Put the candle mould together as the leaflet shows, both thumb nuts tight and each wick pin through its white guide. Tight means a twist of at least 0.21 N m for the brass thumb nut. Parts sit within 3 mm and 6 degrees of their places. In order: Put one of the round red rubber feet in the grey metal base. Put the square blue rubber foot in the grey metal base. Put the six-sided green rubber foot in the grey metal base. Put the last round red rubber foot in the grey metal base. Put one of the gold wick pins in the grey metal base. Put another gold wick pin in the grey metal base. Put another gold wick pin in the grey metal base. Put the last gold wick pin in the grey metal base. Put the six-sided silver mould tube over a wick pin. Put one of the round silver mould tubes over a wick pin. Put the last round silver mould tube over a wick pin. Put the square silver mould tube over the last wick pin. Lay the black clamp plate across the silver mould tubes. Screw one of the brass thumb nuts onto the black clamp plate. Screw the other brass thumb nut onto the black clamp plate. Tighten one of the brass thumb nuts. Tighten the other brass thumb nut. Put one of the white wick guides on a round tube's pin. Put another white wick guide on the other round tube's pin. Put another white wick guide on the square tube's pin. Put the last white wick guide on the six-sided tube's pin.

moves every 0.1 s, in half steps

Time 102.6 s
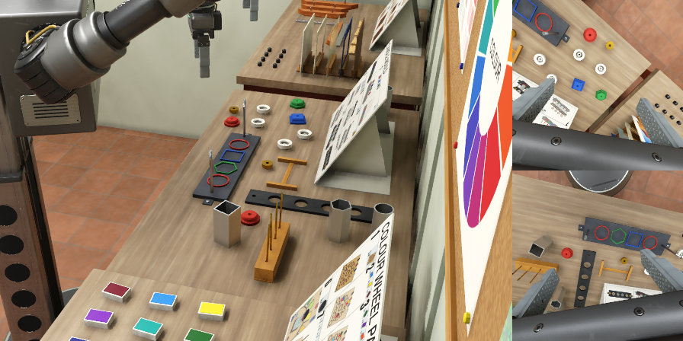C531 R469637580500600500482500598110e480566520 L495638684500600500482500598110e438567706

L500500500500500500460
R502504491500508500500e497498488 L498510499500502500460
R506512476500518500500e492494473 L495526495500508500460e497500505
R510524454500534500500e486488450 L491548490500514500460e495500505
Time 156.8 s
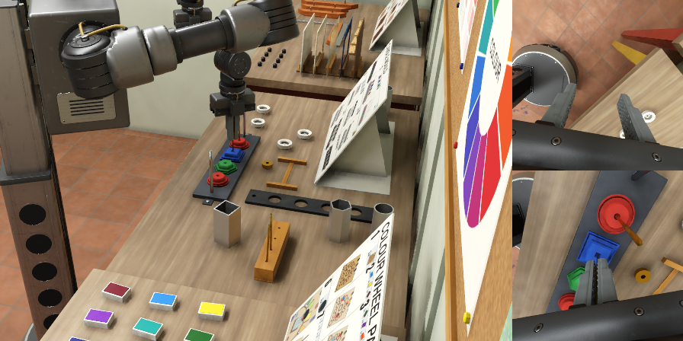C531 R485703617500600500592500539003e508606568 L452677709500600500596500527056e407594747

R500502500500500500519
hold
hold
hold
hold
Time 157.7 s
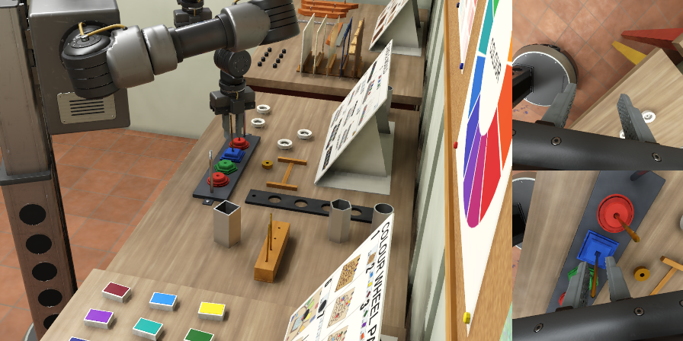C531 R485700617500600500592500539022e508604567 L452677709500600500596500527056e407594747

R500412500e488426487
R500402494
R501414483
R508440460
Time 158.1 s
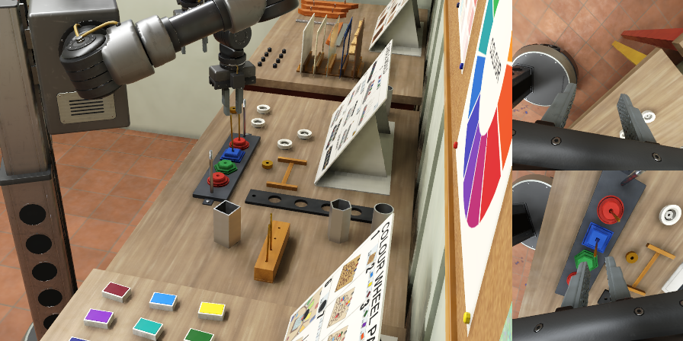C531 R485682615500600500592500539022e505589563 L452677710500600500596500527056e407594747

R516470431
R524492402
R527502382
R527504376
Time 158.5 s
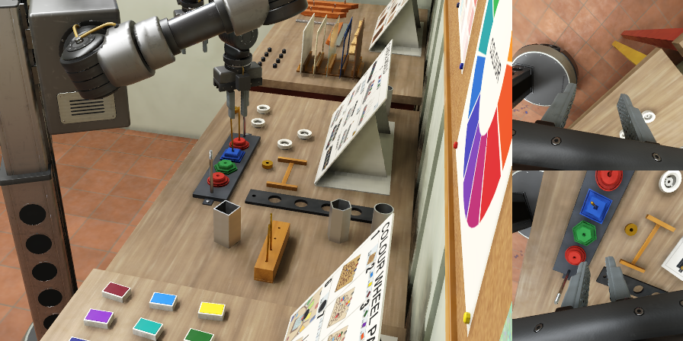C531 R489678597500600500592500540022e509586543 L452677710500600500596500527056e407594747

R527506374500498500500e504502374
R526506378
R526504378
R527504376498500501500e472498371
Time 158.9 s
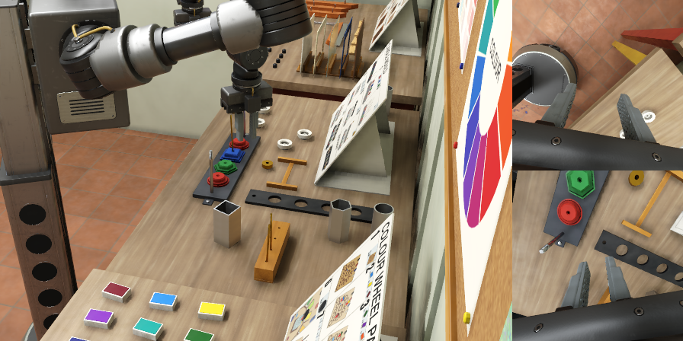C531 R495679570500600501591499540022e508588514 L452677710500600500596500527056e407594747

R527506376e459492377
R527506374e451506372
R525504376498498501500e446522374
R526504378e439528380
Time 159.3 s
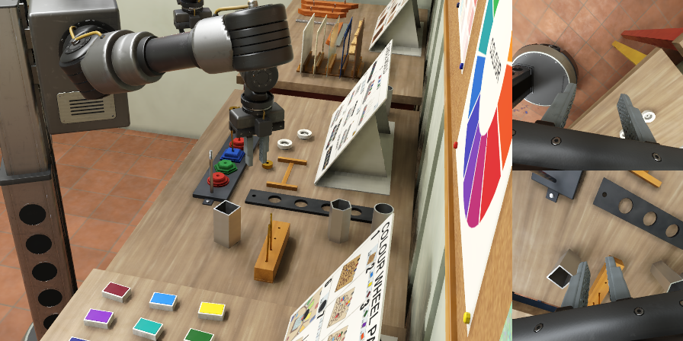C531 R501680544500600500591500541022e498589487 L452677709500600500596500527056e407594747

R529504375e432536386
R526506380e430536399
R526508385e432538413
R521510405e445534437
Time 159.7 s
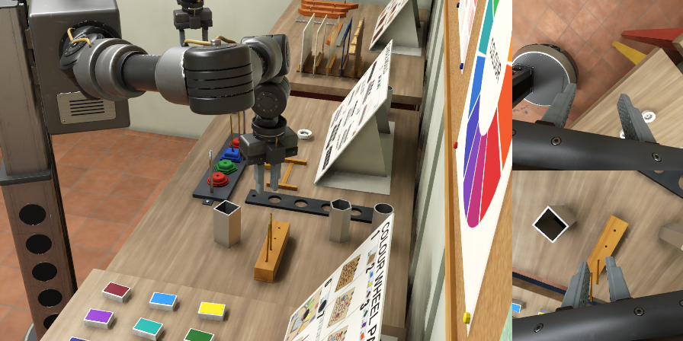C531 R506682518500600501591500541022e483597464 L452677709500600500596500527056e407594747

R514510434e461520459
R510508462498498499500
R506502486
hold
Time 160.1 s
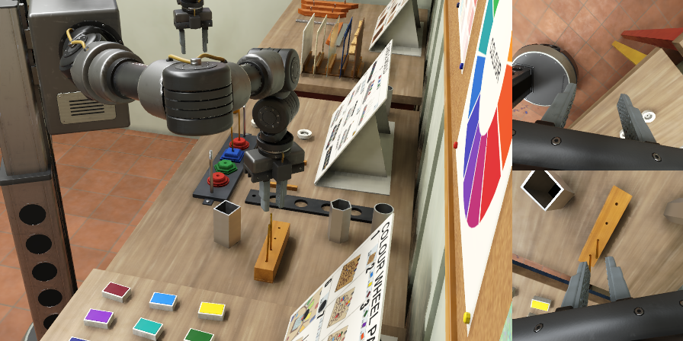C531 R509684508500600500591500542022e478600459 L452677709500600500596500527056e407594747

R500500500
hold
R500508500
R499524502
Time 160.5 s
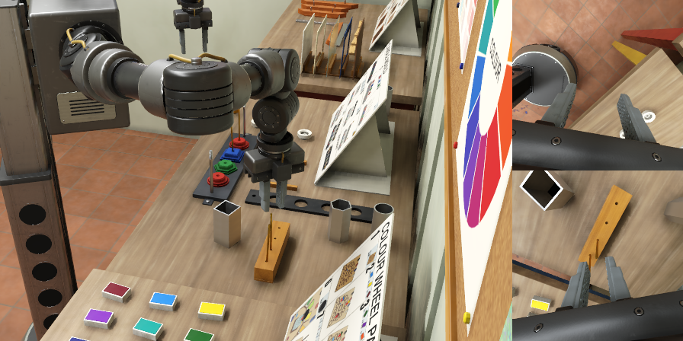C531 R509684508500600500591500542022e478601459 L452677709500600500596500527056e407594747

R499542502
R500558500
R500566500
R500564500
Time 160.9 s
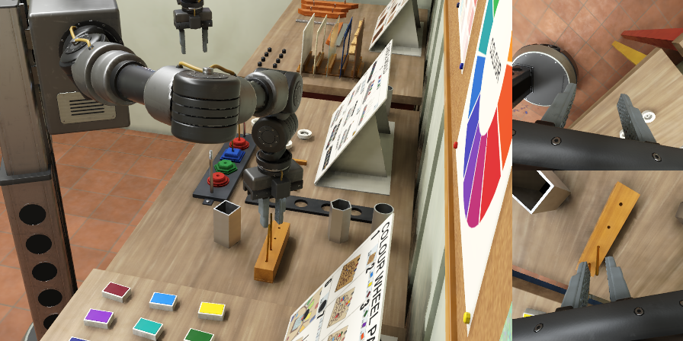C531 R508696508500600499591501542022e480605460 L452677709500600500596500527056e407594747

R500552500
R500538500
R500524500
hold
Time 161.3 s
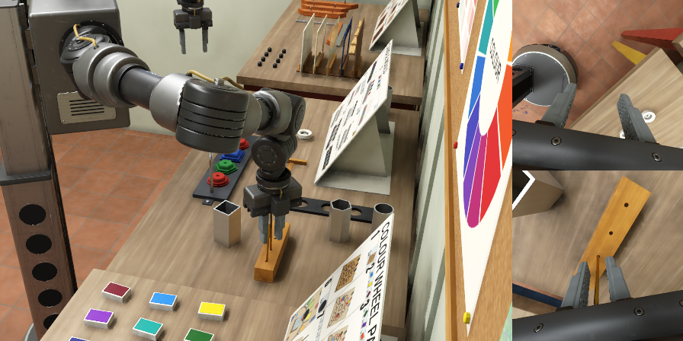C531 R509705508500600499591500542022e482609461 L452677709500600500596500527056e407594747

hold
hold
R498500501500502500478
hold
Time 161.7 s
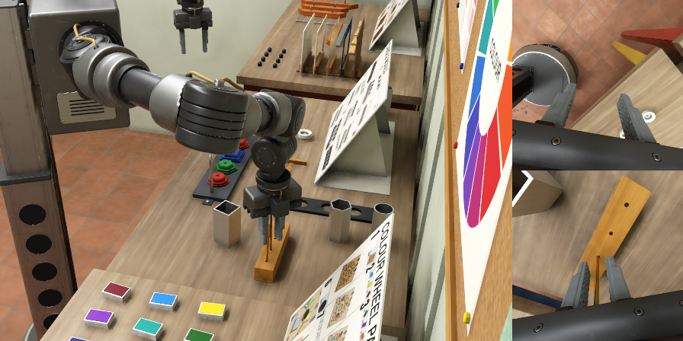C531 R508705508500600500591500542022e482610461 L452677709500600500596500527056e407594747

R500500500500500500500
hold
hold
hold
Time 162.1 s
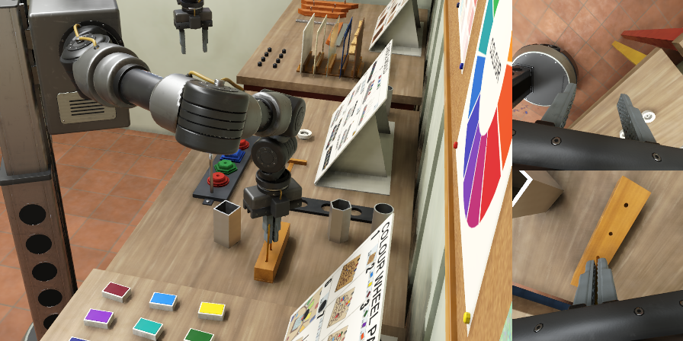C531 R509705508500600500591500542003e482610461 L452677709500600500596500527056e407594747

R498488499
R498468501
R497448505e493472498
R495432512e494464502
